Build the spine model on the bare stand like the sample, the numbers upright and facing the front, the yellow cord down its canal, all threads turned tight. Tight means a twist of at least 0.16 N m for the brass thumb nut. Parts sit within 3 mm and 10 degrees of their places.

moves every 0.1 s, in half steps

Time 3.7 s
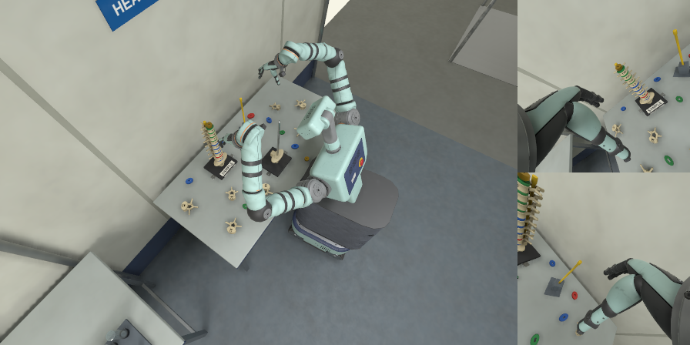C563 R502730488500600500413500549081t513490603i518589604m503590605e580719511 L466720385500600500587500451081t513510603i518411604m503410605e492732327

R503498501 L504496499
R504504499496500501500 L514490503505502504500
R504512499487502502500 L530480508511508509500
R501532504471502501500 L543476519519514516500
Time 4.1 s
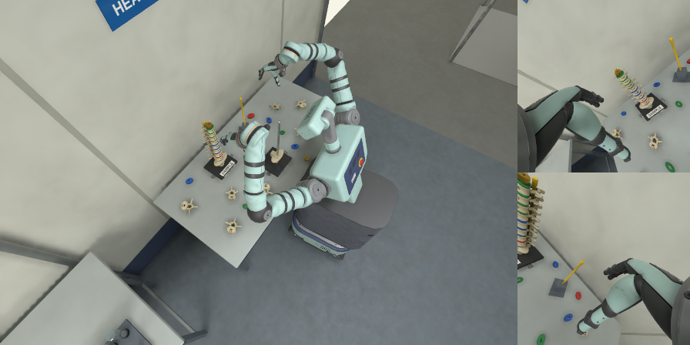C563 R502732488500600493413503550081t513490603i518589604m503590605e580721513 L470717387495600506585507448081t513510603i518411604m503410605e492732326

R492560510456504499500 L549476529526522523500
R486580512441508499500 L558472535529530531500
R487586509428514498500 L571464536531538542500
R495574503421518499500 L578462529527542549500
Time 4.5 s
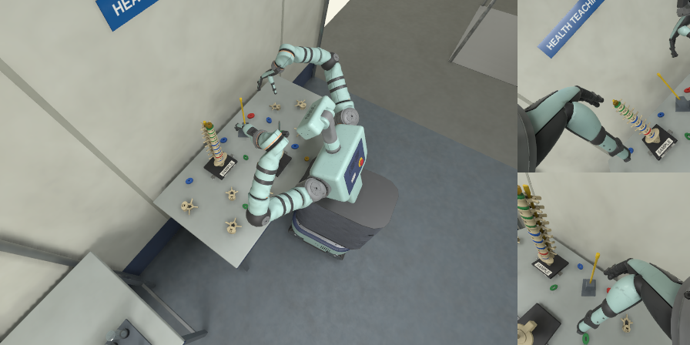C563 R499747488499589455416524549081t513490603i518589604m503590605e580736525 L480712394477593527568536436081t513510603i518411604m503410605e490737324

R501554497420522500500 L580464520519544555500
R503532493421524501500 L573468515507544559500
R504514492421524501500 L565476513498542560500e481514515
R502496492420524500500 L553484517489538558500
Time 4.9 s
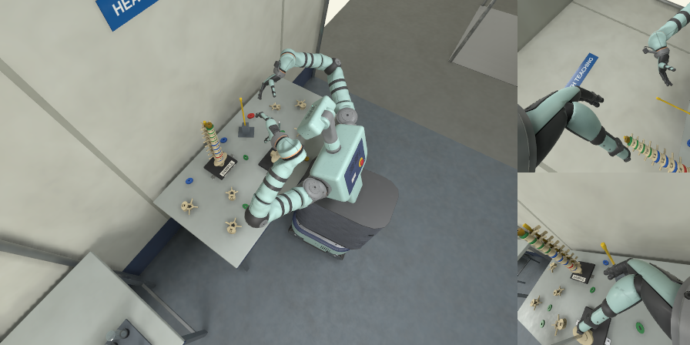C563 R499754485485542410425555538081t513490603i518589604m503590605e588753534 L496705399449572546517561423081t513510603i518411604m503410605e489740323

R500480493420524500500 L543488519481532557500
R501466497420522500500e531538513 L534492520476526550500
R500454500420520500500e528532509 L526494521477518540500
R499446506420520497500 L519494516482512530500
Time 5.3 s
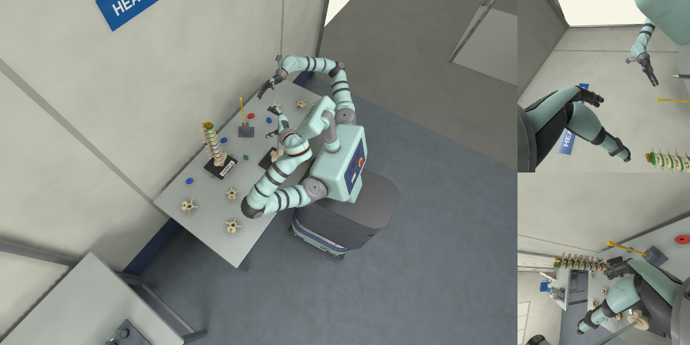C563 R498745485469484406430571511081t513490603i518589604m503590605e596761537 L502703404433559545483547413081t513510603i518411604m503410605e485738332

R497442514420518497500 L514494510488510521500
R496440522420518497500 L508496504494506512500
R494442531419516495500
R493446539419514495500
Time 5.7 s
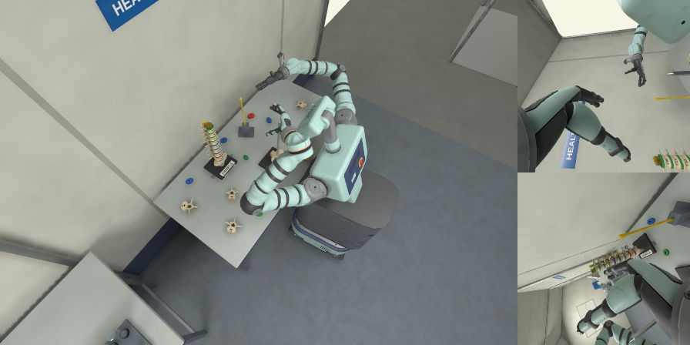C563 R496731492457436436433570476081t513490603i518589604m503590605e599768538 L503703405430556545477542412081t513510603i518411604m503410605e484737335

R491450547419514495500
R492458555419514493500
R492466559419512493500
R490476563419512493500
